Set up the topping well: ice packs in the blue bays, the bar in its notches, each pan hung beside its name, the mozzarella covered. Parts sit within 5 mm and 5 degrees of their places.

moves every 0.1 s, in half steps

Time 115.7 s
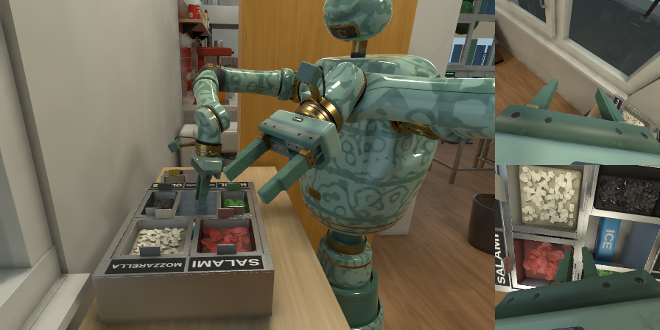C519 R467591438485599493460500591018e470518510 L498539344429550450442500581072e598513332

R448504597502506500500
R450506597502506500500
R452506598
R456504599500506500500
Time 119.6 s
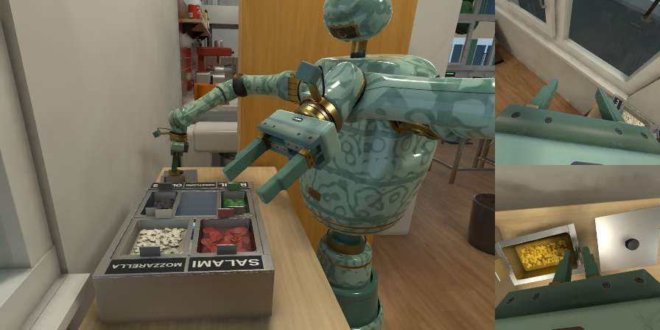C519 R425612545483598496478500597021e493529576 L498539344429550450442500581072e598513332

R500522500
R500510500
hold
hold
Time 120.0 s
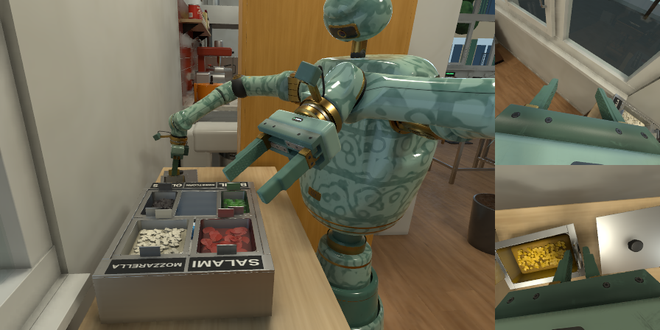C519 R425615545483598496478500597021e492530576 L498539344430550450442500581072e598513332

R500498500500500500479
hold
hold
hold
hold
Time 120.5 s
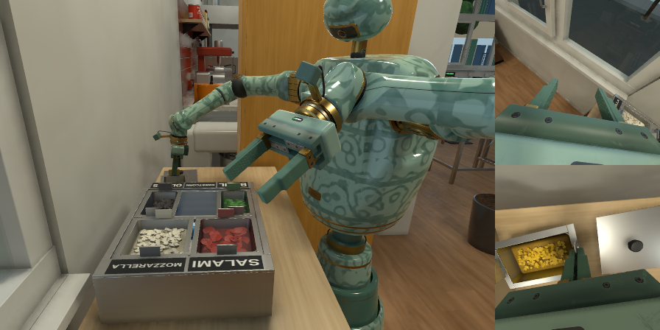C519 R425615545483598496477500597003e492530576 L498539344429550450442500581072e598513332

hold
R500474500
R500444500
R501414496
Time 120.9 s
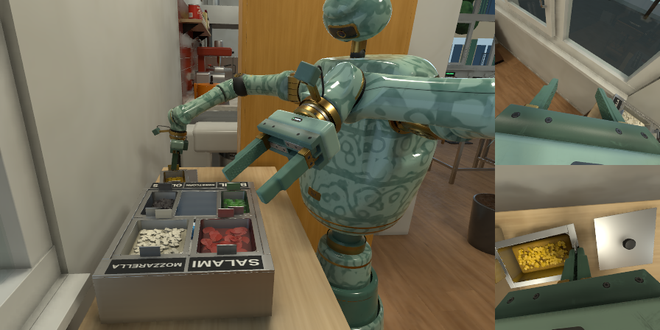C519 R425608545483599497477499597003e494528577 L498539344430550450442500581072e598513332

R506396493498502500500
R510392486
R512396474498504501500
R520404460
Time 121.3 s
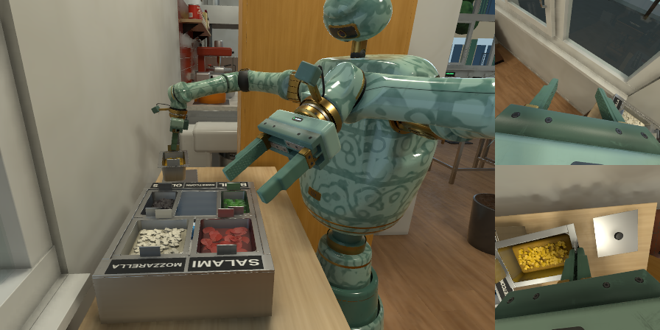C519 R428586541482598497479499598003e497524580 L498539344430550450442500581072e598513332

R529414447498504500500
R539430433498506500500
R546448420498508500500
R551466414498506500500e481480483
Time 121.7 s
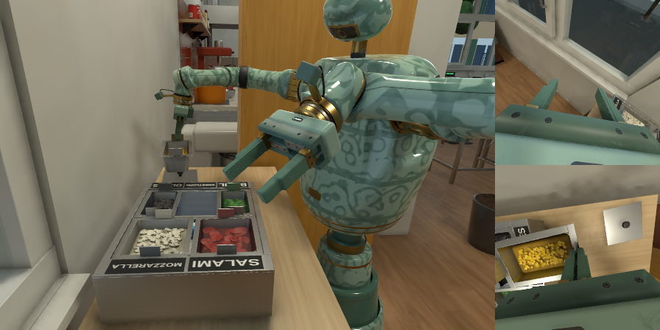C519 R436573526482598499483498599003e496521579 L498539344430550450442500581072e598513332

R554480410498506500500e475478477
R555490408496506499500e472480473
R555496408496506499500
R555498408496506499500
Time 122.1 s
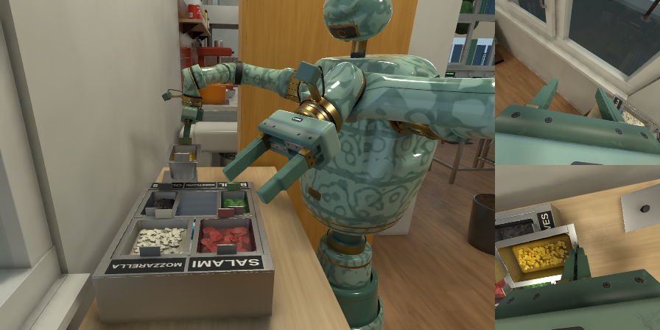C519 R446572508482598499488498599003e490516572 L498539344430550450442500581072e598513332

R554502410496504499500
R550512417496504499500
R544522426498504500500
R540524437498504500500
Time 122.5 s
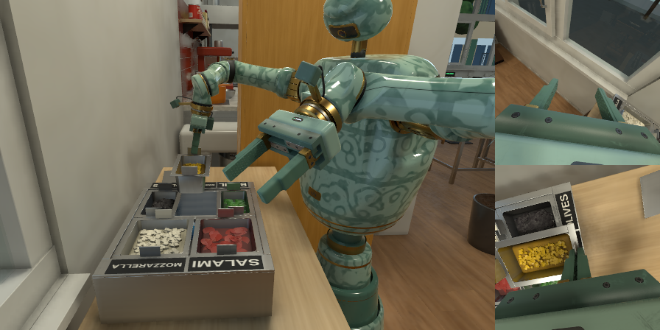C519 R457575490481598500492498600003e481514560 L498539344430550450442500581072e598513332

R533522446
R526520459496502499500
R519518472
R512516484
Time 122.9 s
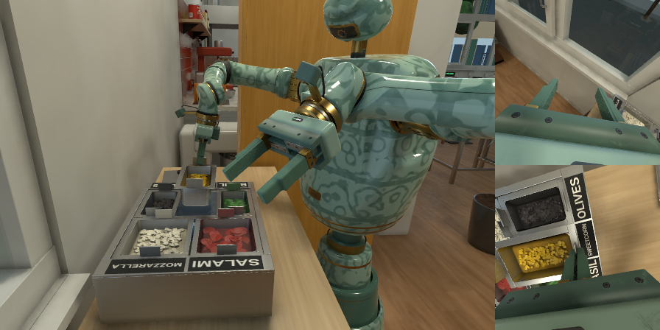C519 R462581480482598500494499600003e476514551 L498539344430550450442500581072e598513332

R506512493
R502506499
hold
hold
R500496500496500499500
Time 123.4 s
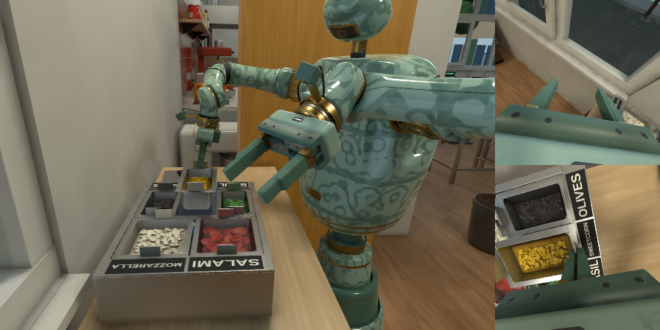C519 R463582480482598500494499600003e476515550 L498539344430550450442500581072e598513332

hold
hold
hold
R499516496
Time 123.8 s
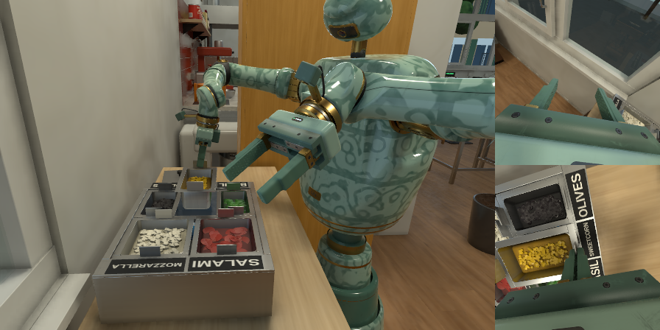C519 R463582480482598499494499600003e476515551 L498539344430550450442500581072e598513332

R497538493496498499500
R499548496
R500550500
R502548500
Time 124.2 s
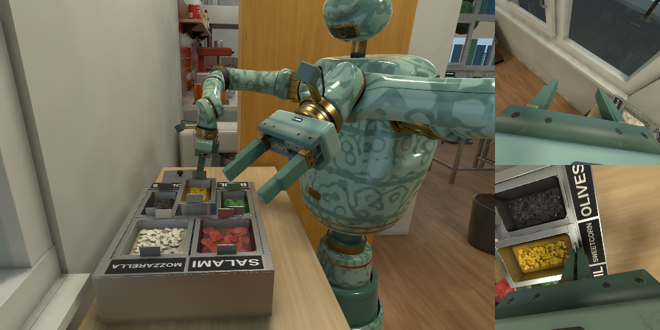C519 R462591479482598499493500600003e475521549 L498539344430550450442500581072e598513332

R502544500
R502534500
R502522500
R502510499
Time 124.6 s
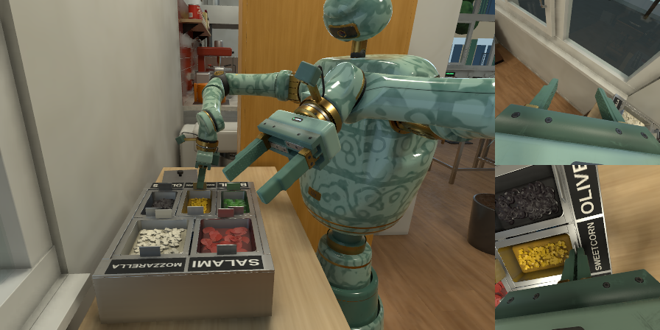C519 R462601479483598499493500600003e474526548 L498539344430550450442500581072e598513332

hold
hold
hold
R502500500501500502512
hold
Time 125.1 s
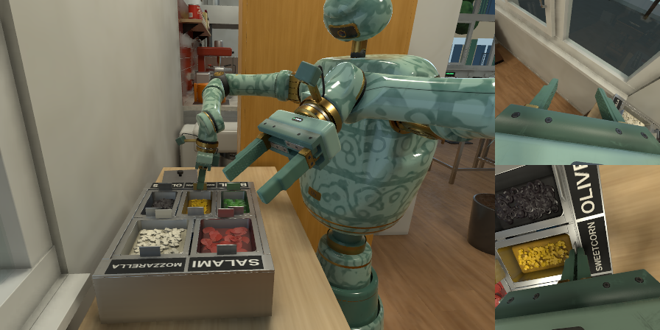C519 R462601479483598498493500600003e474526548 L498539344430550450442500581072e598513332

hold
hold
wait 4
R500500502
hold
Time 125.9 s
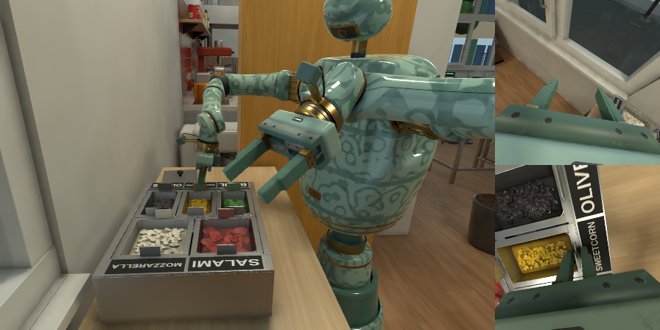C519 R462601479482598499493500600015e474526548 L498539344429550450442500581072e598513332

hold
hold
R500470500
R499442506500500500503
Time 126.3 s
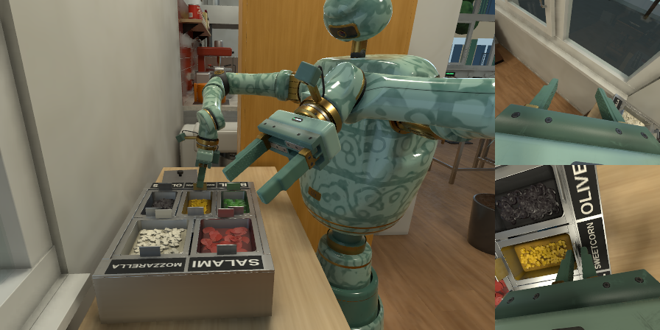C519 R462597479482598499493500600015e474525549 L498539344430550450442500581072e598513332

R488440534
R476456564500498502504
R467484587499498504500
R462512598501498506504
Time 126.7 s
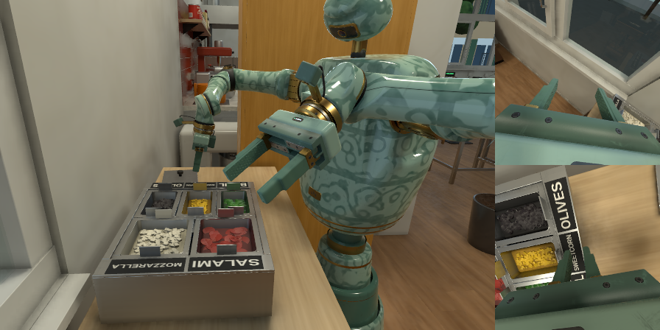C519 R457590491480598498492501600022e481522562 L498539344429550450442500581072e598513332

R461524602501496506500
R462524600501496504504
R461524602501498504500
R463526602501498506504
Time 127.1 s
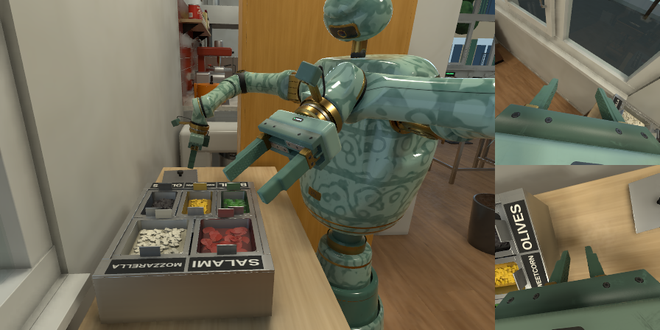C519 R448596517476597497489500599034e494526577 L498539344429550450442500581072e598513332

R463524602
R461524602501498504504
R462524600499496506500
R464524600499496506504
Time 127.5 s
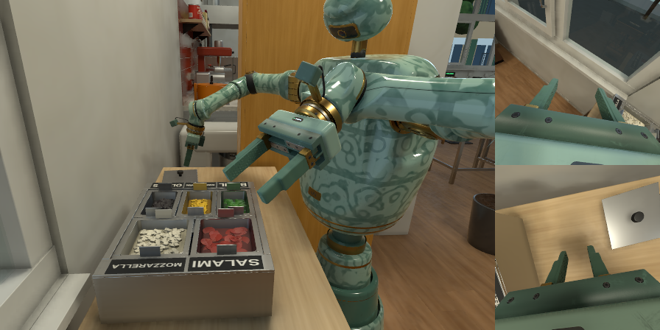C519 R439602539473596495487501599042e505527586 L498539344429550450442500581072e598513332

R463524602501498506500
R464524600501498506503
R465522596501496504500
R466520591501496504503
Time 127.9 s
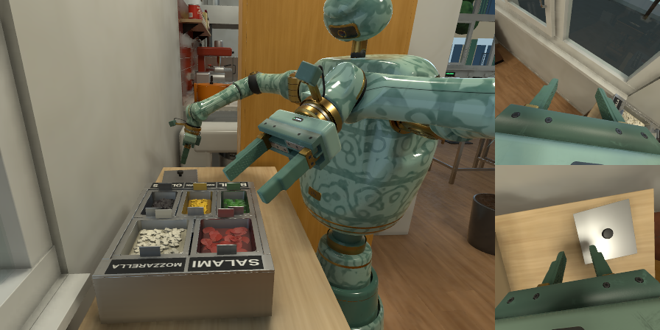C519 R431607561469595495485500599048e509527588 L498539344429550450442500581072e598513332

R469520579501498504500
R474516568501498504500
R481512555
R486510542500500502500
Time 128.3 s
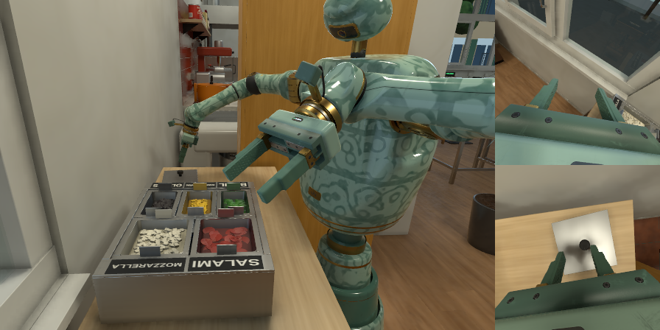C519 R426611575467594494483500599048e508528588 L498539344429550450442500581072e598513332

R489508530500500502500
R491504519501500502503
R496502509
hold
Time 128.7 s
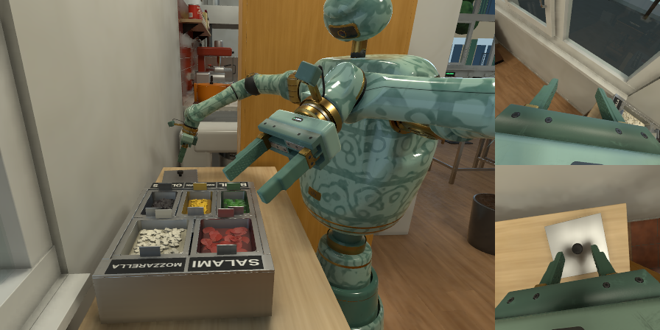C519 R424612579466594495483500599051e507528587 L498539344429550450442500581072e598513332

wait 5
R502500499
hold
hold
hold
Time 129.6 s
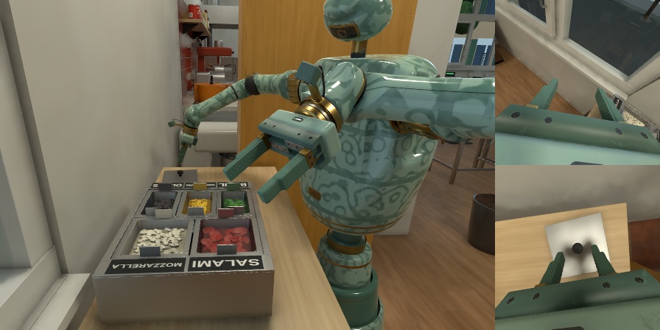C519 R424612579466594495484499599051e507528587 L498539344429550450442500581072e598513332

R499524498
R497552495
R495564495498500500500
R495564497
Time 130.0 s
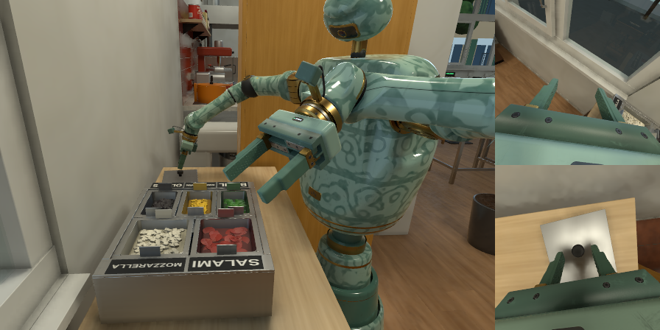C519 R424619578466594495484500599051e503531584 L498539344429550450442500581072e598513332

R499550498
R502532499
R502516500
hold
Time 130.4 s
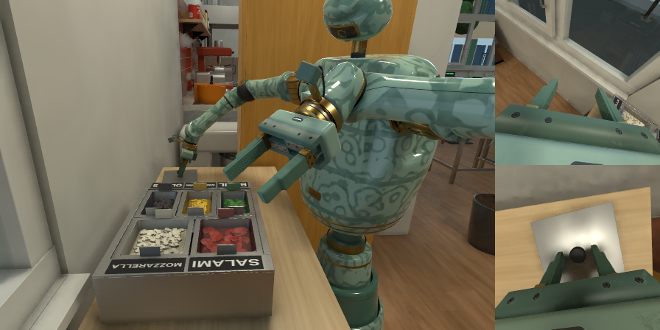C519 R423629578466594494484500599051e499535581 L498539344429550450442500581072e598513332

hold
R500498500500498500460
R500498500500498500460
R500498500500500500460
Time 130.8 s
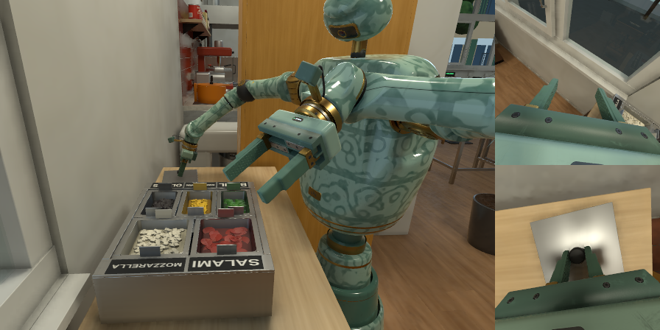C519 R423629578466594494483500599027e499535581 L498539344429550450442500581072e598513332

hold
hold
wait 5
R502474490
R504450476
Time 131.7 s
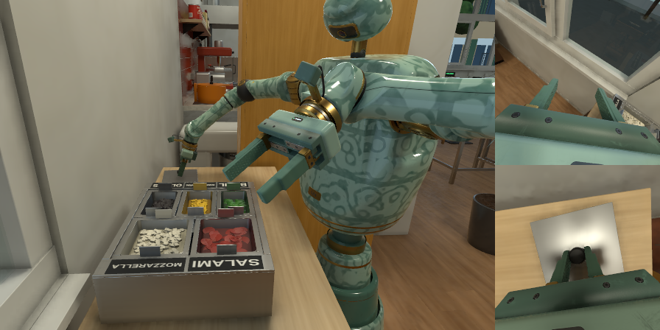C519 R423629577467594494483500599027e500534582 L498539344430550450442500581072e598513332

R506440448
R511444420500502500500
R513446409
R512448406
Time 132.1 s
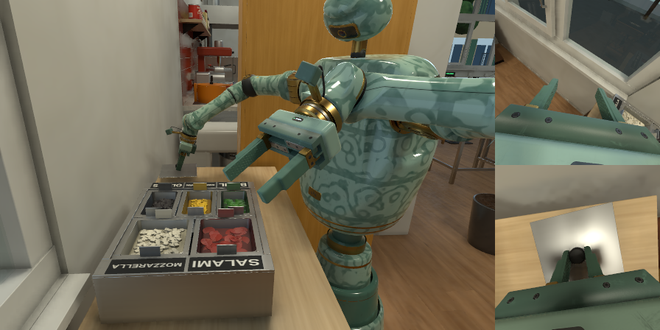C519 R425617564466594495484500599027e504530585 L498539344430550450442500581072e598513332

R512450406498502501500
R512448406
R514448407
R514448407500502500500
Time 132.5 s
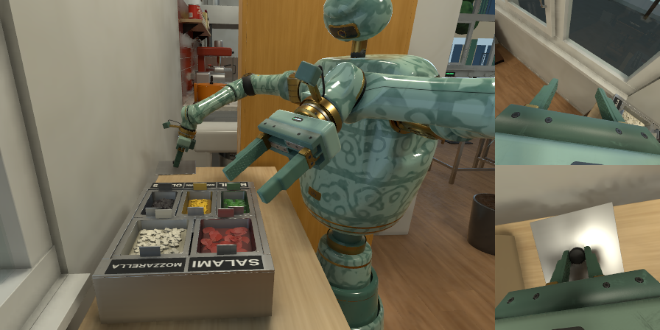C519 R428604541466594495485500599027e502528584 L498539344430550450442500581072e598513332

R514450407e467490476
R512450404
R512450404
R514452405499502498500
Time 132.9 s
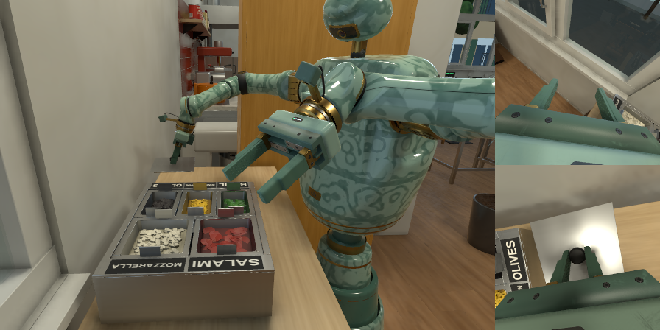C519 R431594521466594496486500599027e494526577 L498539344430550450442500581072e598513332

R514454405
R515460403
R516474399500500502500
R514486397500502502500e448486424
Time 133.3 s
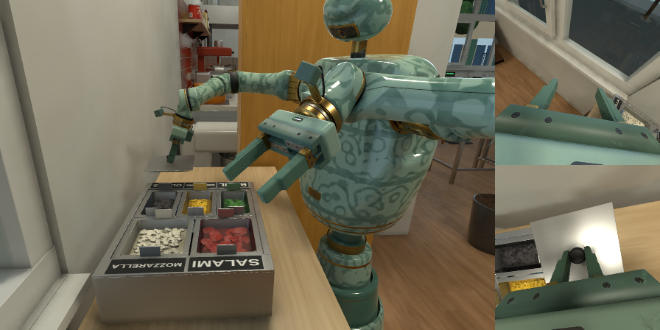C519 R434586502467594496487500599027e484524566 L498539344430550450442500581072e598513332

R514494397e453486423
R516496397e458490418
R518498397498500500500
R516498397498502500500
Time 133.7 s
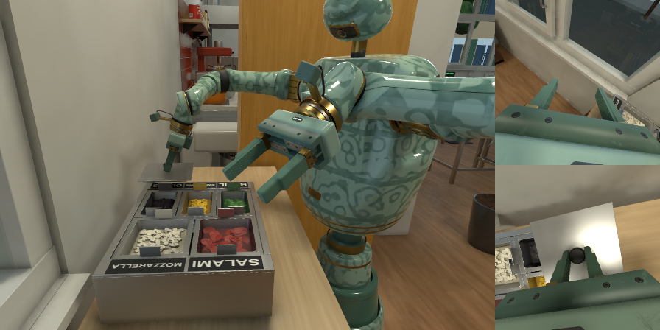C519 R436585479466594496488500599027e474522547 L498539344430550450442500581072e598513332

R517498395
R517498395
R516500397500502500500
R516502397
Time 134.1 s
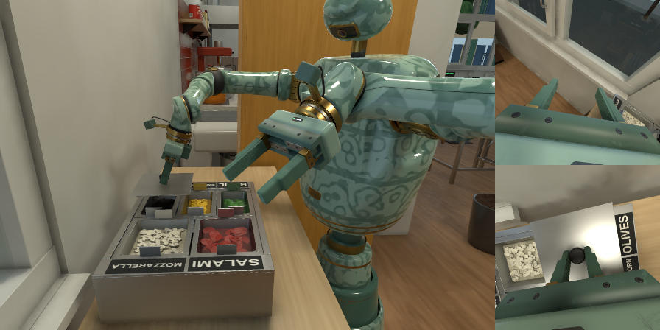C519 R440585456467594497490500599027e469522524 L498539343430550450442500581072e598513332

R516502397
R516500399498500501500
R517500403
R515502411500502502500
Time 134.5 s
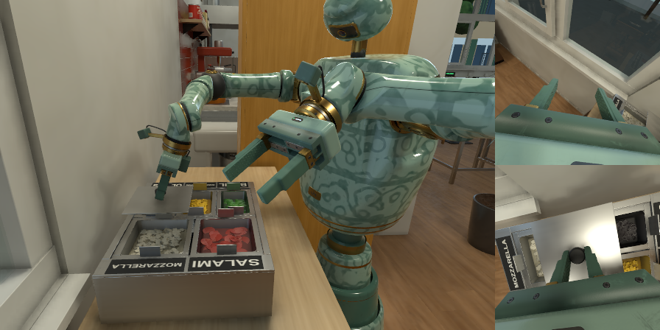C519 R443586433467594497491500600027e471523502 L498539343430550450442500581072e598513332

R512502423
R509500434
R506502448
R505504462
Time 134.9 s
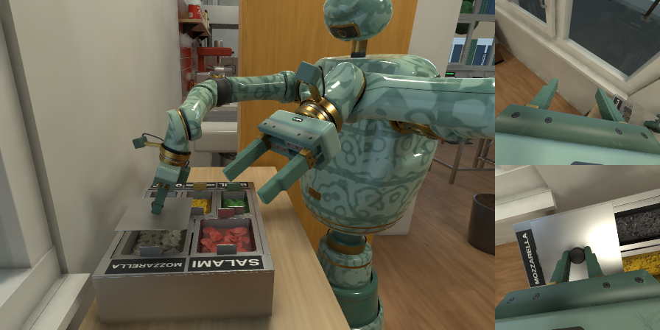C519 R446587415466594498492499600027e477525486 L498539343430550450442500581072e598513332

R503508478
R500512492
hold
hold
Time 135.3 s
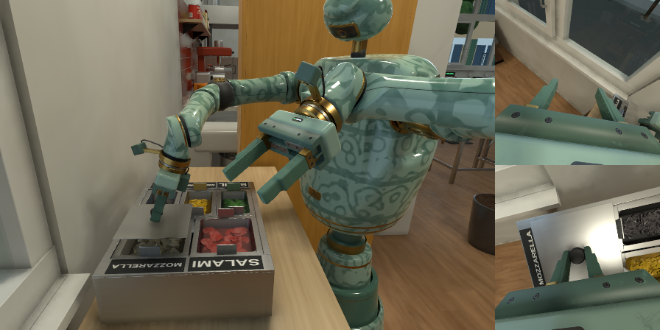C519 R446590412466594498492500600027e478527483 L498539343430550450442500581072e598513332

hold
R501498502
hold
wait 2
R500514502498502500500
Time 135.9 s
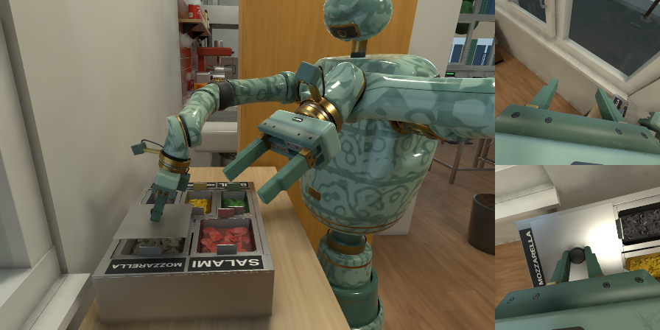C519 R446590412466594497492500600027e478527483 L498539343430550450442500581072e598513332

R497528503
R499528504
R500522502500500500500
R502522500
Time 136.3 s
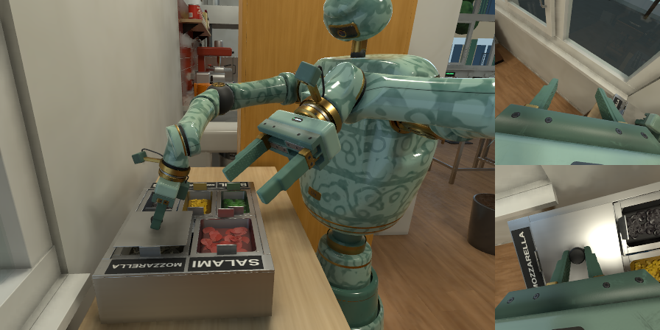C519 R445595413466594497493500600027e478531483 L498539343430550450442500581072e598513332

R502522500
R502520500
R502518500
hold
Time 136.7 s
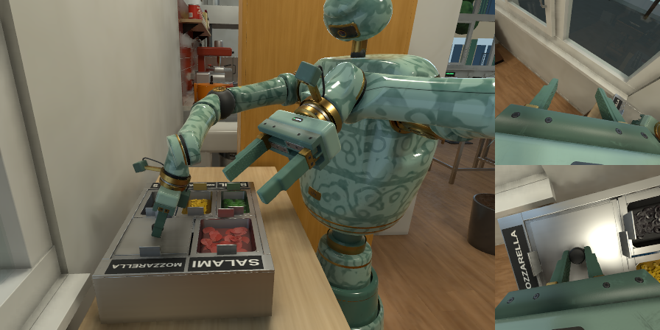C519 R445601413466594497493500600027e479534483 L498539344430550450442500581072e598513332

hold
hold
R500504500500500498517
hold
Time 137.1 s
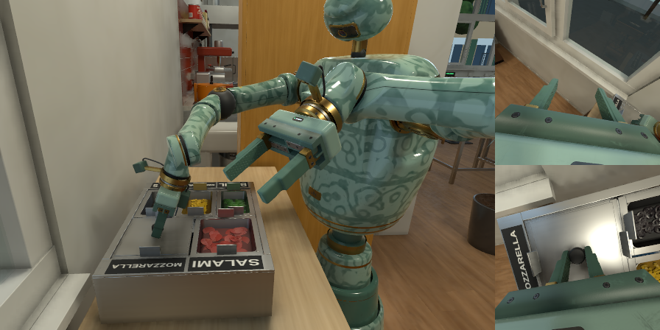C519 R445601413467594498493500600043e479534482 L498539344429550450442500581072e598513332

R500504502500500500500
hold
hold
R502498500
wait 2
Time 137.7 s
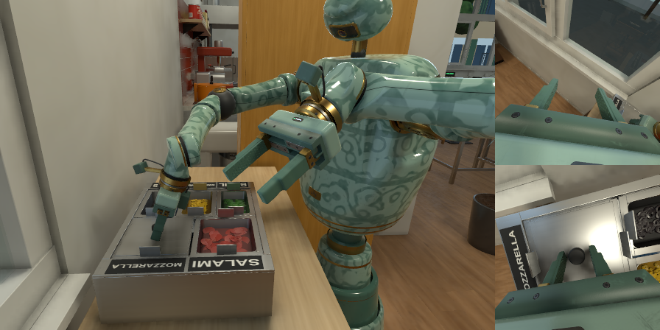C519 R445601413467594498493500600044e479534483 L498539343429550450442500581072e598513332

R501474502
R500448508500500502500e488462516
R496428526497498505500
R496422544496496507500
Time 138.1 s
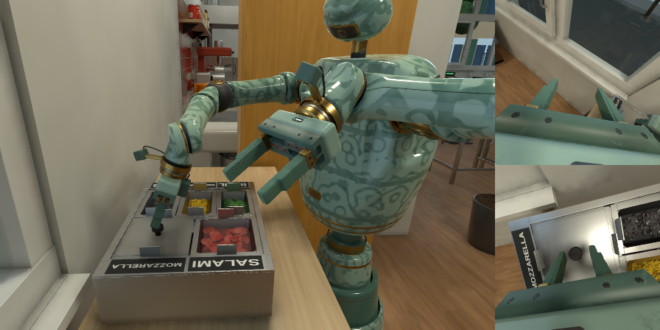C519 R445594414465594497492501600044e476527487 L498539343429550450442500581072e598513332

R495428563495492511500
R494438577494492515500
R493442583494492515500
R495444581496492516500
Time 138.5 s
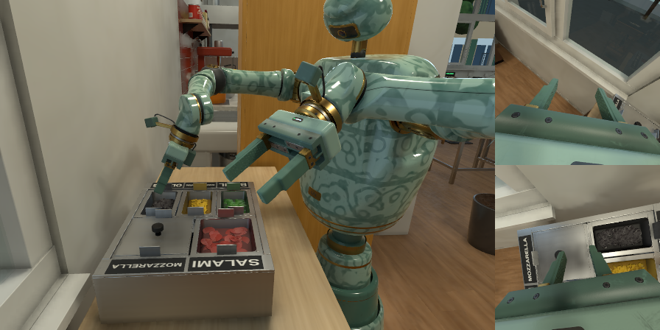C519 R444577431455589489486505599044e470518507 L498539344429550450442500581072e598513332

R497448575496492516500
R494454568497492514500
R494460560497494512500
R496466552498496510500
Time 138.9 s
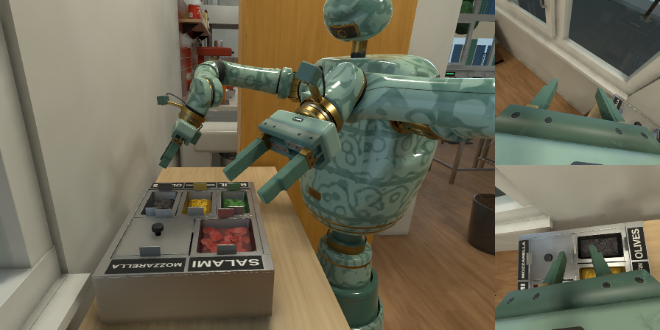C519 R443568444447584484480506598044e470513526 L498539344429550450442500581072e598513332

R498472543498496508500
R498476533499498506500
R496482524499498504500
R498490516501498504500
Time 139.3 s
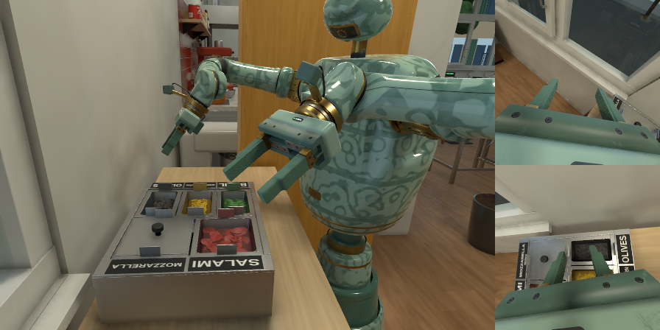C519 R443562453443580481477506597044e472511535 L498539344429550450442500581072e598513332

hold
R501498502
hold
hold
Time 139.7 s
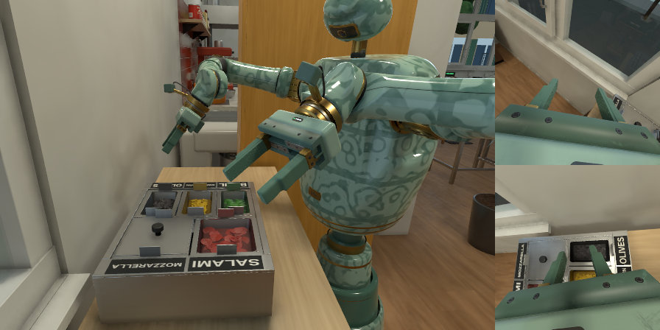C519 R443561454442579481476505597044e472511536 L498539343429550450442500581072e598513332

hold
hold
hold
hold
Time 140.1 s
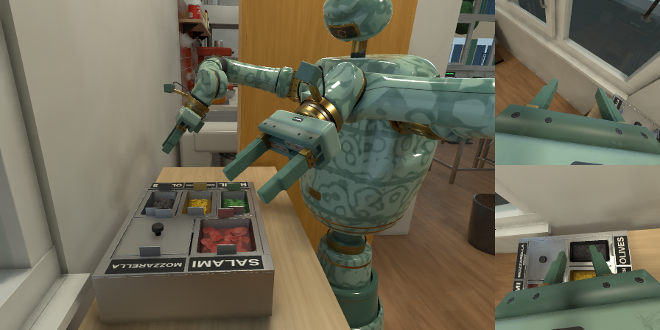C519 R443561454442579481476505597044e472511536 L498539344429550450442500581072e598513332

hold
hold
hold
hold
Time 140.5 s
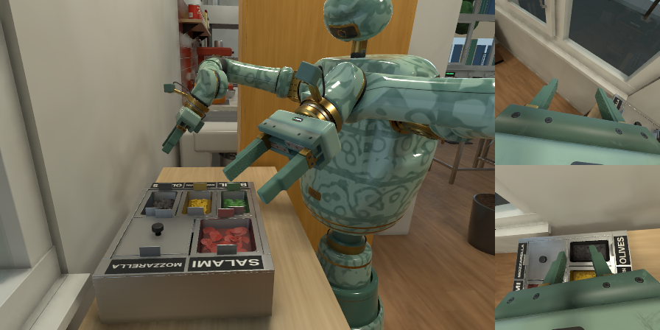C519 R443561454442579481476505597044e472511536 L498539344429550450442500581072e598513332

done
